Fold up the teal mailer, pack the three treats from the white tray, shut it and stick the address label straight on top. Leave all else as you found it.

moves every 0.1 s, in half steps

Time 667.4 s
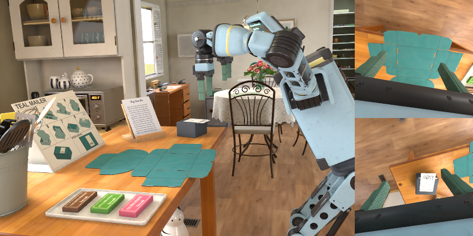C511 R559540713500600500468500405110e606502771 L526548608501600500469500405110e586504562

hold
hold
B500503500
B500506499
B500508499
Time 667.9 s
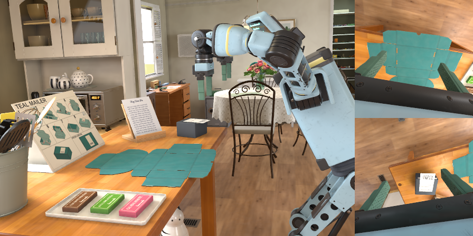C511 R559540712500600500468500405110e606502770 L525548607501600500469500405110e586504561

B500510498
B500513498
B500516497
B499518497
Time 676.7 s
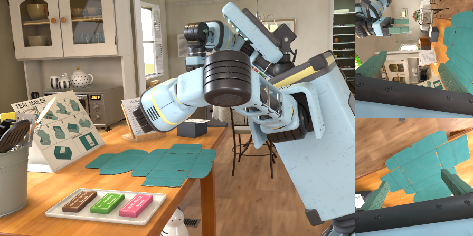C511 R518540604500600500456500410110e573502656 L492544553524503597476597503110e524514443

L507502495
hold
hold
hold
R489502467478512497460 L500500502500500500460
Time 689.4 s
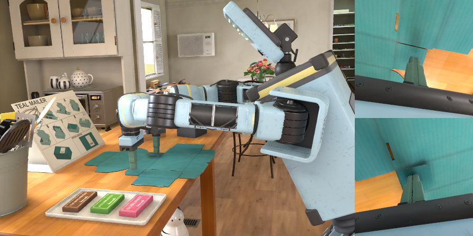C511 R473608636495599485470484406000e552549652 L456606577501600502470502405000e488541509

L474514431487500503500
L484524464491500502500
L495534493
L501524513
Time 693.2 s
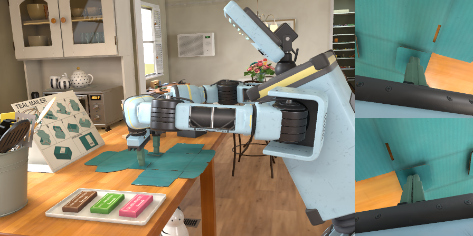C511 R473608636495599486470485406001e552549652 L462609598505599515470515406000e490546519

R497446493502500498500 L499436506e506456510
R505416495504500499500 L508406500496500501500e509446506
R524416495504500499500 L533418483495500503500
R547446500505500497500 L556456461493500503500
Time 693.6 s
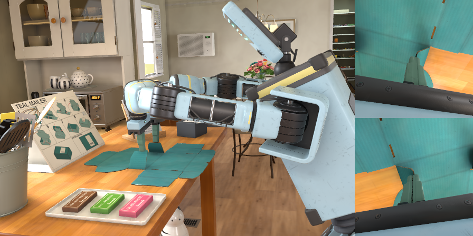C511 R473595635496599488470487405000e552541652 L463594598504599512470513406000e491536519

R567466505504500499500 L567476447493500503500
R585488505504500499500e558472581 L575492439494500501500e496476427
R595500499e562478573 L575502429494500501500e502480429
R597502489500500498500e559484564 L573506420494500501500e503484423
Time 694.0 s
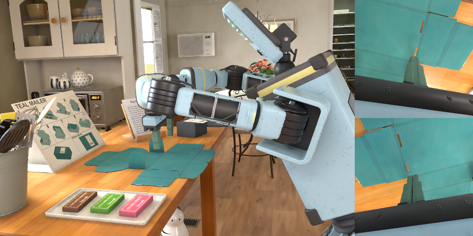C511 R489589635496600491470491405000e565534668 L478590586502600508469508405000e490530504

R595512476498500498500e554496553 L566514414492498500500e505492423
R588514464496500499500e547498545 L559514411491500502500
R586524456494500501500e539506537 L556522406490500500500
R579522450491500502500e534506530 L551520409490500500500
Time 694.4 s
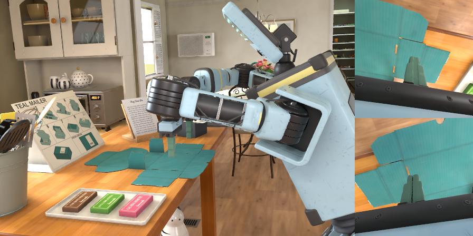C511 R511592628496599489470489405000e575534678 L493593565500600502469502405000e492529487

R563520457492500500500 L544518424492500500500
R543514471494500499500 L531512443494500501500
R524508485 L517508469
hold
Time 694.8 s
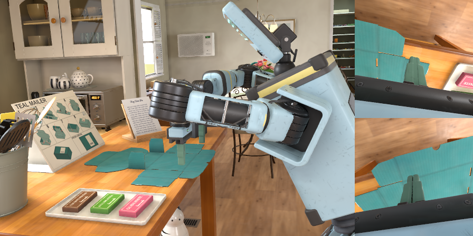C511 R520595621495599485470485406000e579535681 L500595553499600498469497405000e494530478

L500502498
hold
R500502500 L500502500
R500516500 L501518504
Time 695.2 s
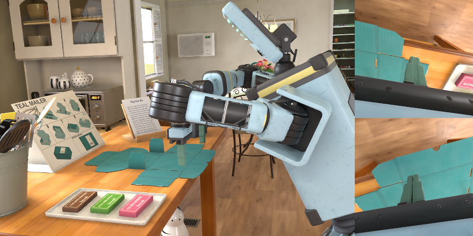C511 R521595621496599485470484406000e579535681 L500595552500600497469497405000e494530478

R500534502 L501536506
R500552502 L502552511
R498562502e494528501 L501562513
R500554502e496524501 L503556513
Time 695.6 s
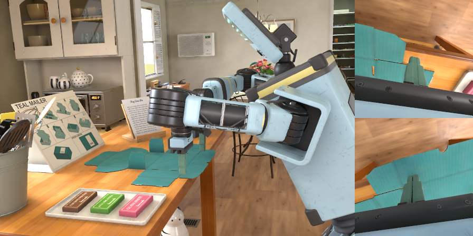C511 R521605621496599485470485406000e578540682 L501606554500600497469497405000e492535481

R500534502e500514502 L503542513
R500520500e498508500 L507522516500500502500
R500522500e498506500 L508512520
R500522500e500510502 L508512520
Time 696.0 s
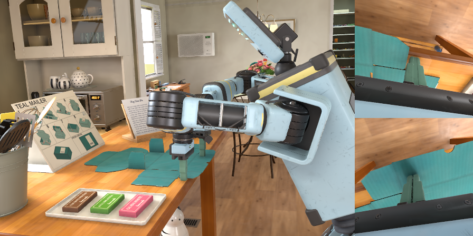C511 R521609621495599486470485406001e578541682 L501610556498600496470496405000e490536485

R500522500
hold
hold
L503502513
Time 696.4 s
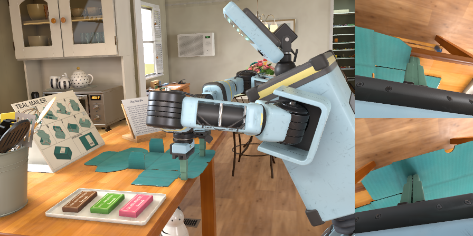C511 R521609621495599486470485406000e578542682 L502610557498600495470495405000e490536486

L503492513
L503482513
R500522500498500500500 L505472515e504478501
L506468520
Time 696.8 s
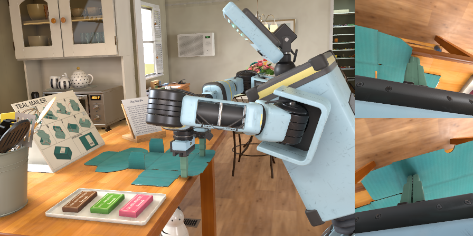C511 R521609621495599486470485406000e578542682 L502607558498600495470495405000e491534487

L504470519
L501490506
L495512493
L494532488507500497500
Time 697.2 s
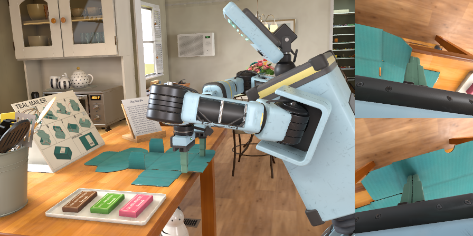C511 R521609621495599485470484406000e578542682 L502605558499600496470496405000e491533486

L494538490509500496500
L499528504511500496500
L502510517515500495500
L504490519522500493500
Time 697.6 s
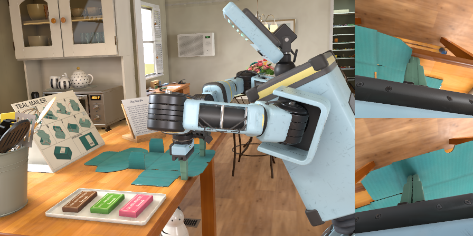C511 R521609621495599485470484406000e578542682 L502610558501600504470504405000e491538481

L503476521528502492500
L508466528526502492500
L511466541520502492500
L519472564509502496500e488482543
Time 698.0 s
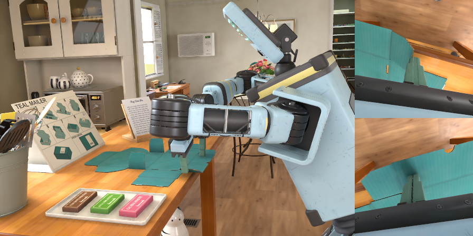C511 R521609621495599486470485406001e578542682 L503603561507598520471521407000e493539474

L526482588500502500500e481472586
L527506592491500502500e479482612
L521522579489500504500e485494611
L514538554e493508578
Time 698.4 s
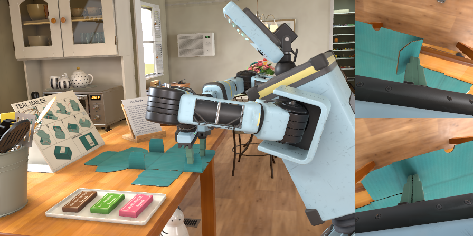C511 R521609621495599485470484406000e578542682 L509603579505599516470517406000e489535496

L507538532
L503530515
L499524506
L497520503500500500500
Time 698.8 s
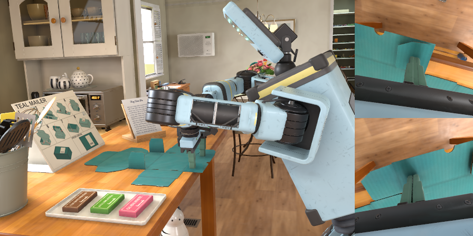C511 R521609621495599485470484406000e578542682 L510608583505599516470516406000e489537501

R500518498 L497526503
R500504498
R501488504
R511478535505500497500
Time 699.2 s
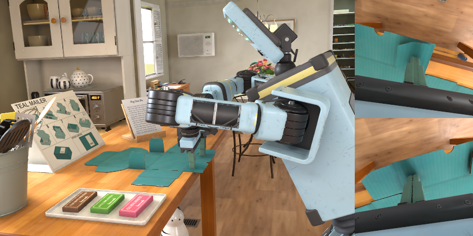C511 R521608621495599485470485406000e578541682 L510608583505599515470516406000e489537501

R519476572513500497500
R527490592516500493500e544480524
R527502598516500493500
R523510589516500493500
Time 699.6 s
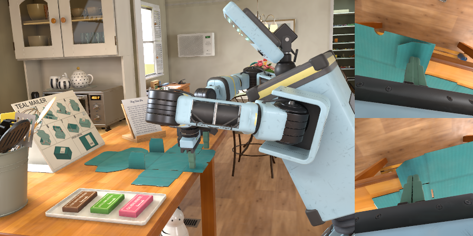C511 R527605639499600496470496405000e587538687 L510608583505599515470516406000e489537502

R519514572513500495500
R509524541509500498500
R500532510504500499500
R494524490
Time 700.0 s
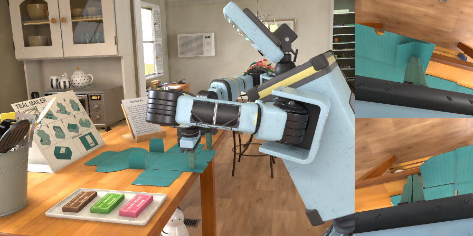C511 R530609648501600503470503405000e591540689 L510608583505599515470516406000e489537502

R491510484
R491508486
R494506490
R495498493
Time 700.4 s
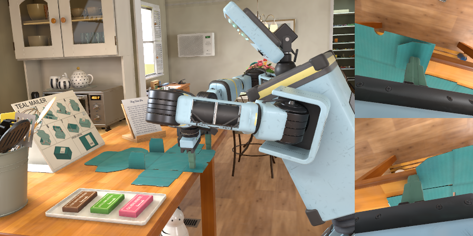C511 R529610647501600504470504405000e589540689 L510608583505599515470516406000e489537502

R493488492
R494478490e497482495
R492474488
R491472486
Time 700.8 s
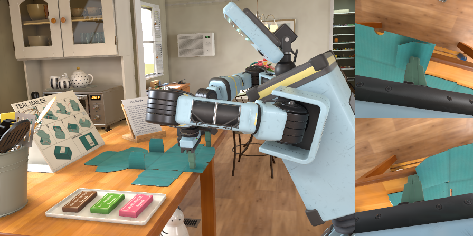C511 R529606646501600504470504405000e589537688 L510608583505599515470516406000e489537502

R493474486
R496490499
R501512513
R502532517494500501500
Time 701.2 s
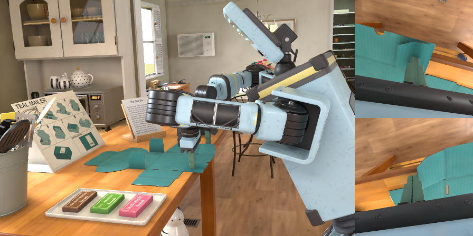C511 R529603646501600504470504405000e590537688 L510608583505599515470516406000e489537502

R499540512491500502500
R494530499489500504500
R493512486487500505500
R491490484478500505500
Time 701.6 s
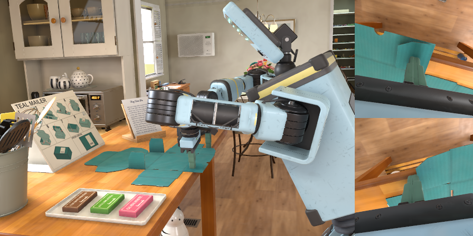C511 R529609646499600497470497405000e593541690 L510608583505599515470516406000e489537502

R490476481472500508500
R490468473474500508500
R486468462480500508500e506492501
R479472438489500504500
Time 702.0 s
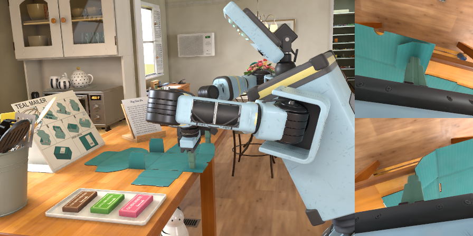C511 R528602643494598480470479407000e597541692 L510608583505599515470515406000e489537502

R472484416500500500500
R468506413509500496500
R473522426511500496500 L498526502
R481536449e444502465
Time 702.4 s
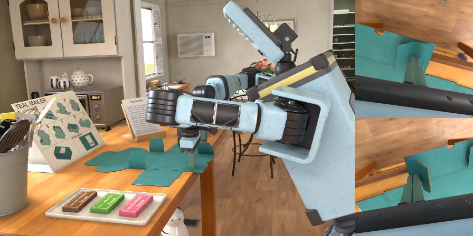C511 R522602625495599484470484406000e582539684 L510608583505599516470516406000e489537502

R488538471e471504481
R492530488e487512493
R497524497500500500500e493512496
R498520502
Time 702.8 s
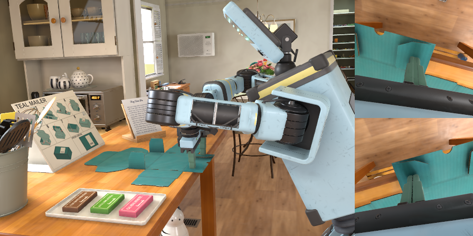C511 R521608621495599485470484406000e578540682 L510608583505599516470516406000e489537502

R498522502
hold
hold
R498500502 L499506504
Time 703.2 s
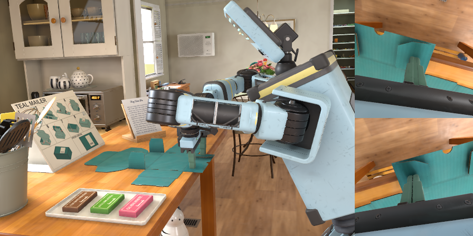C511 R521608621495599485470484406000e578541682 L510608583505599516470516406000e489537502

R498474500500500498500 L499482504496500499500
R497426497504498499500 L501436506496500501500
R502394492506494499500e499440485 L501400506495504503540e514442503
R509420486506472499500e499454487 L484416509495522503540
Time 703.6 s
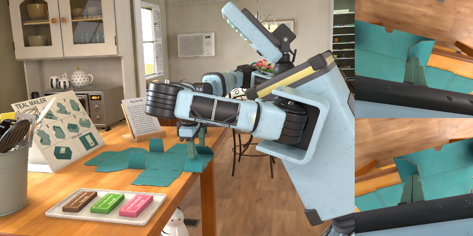C511 R520597621496599487471486405000e578533680 L510599584504599513470514406000e490530503

R516466483504450499500e490484488 L462452514496542501540
R516494483502442500500e493498494 L446478521496552501540
R516500483502440500500 L444492520498556502527
R518500482504440501500 L448498523500558502500
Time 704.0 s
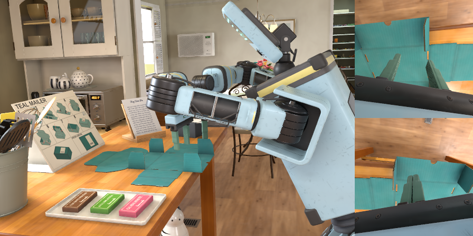C511 R524590616500599489512489401000e576531678 L500589588507599509438511423061e490530506

R521500480504438501500 L449502528499558504540
R518500482503440503500 L449508534501558506500
R518502484503440503500 L452514542503558507500
R518502484504438501500e488498489 L454522549503558507500
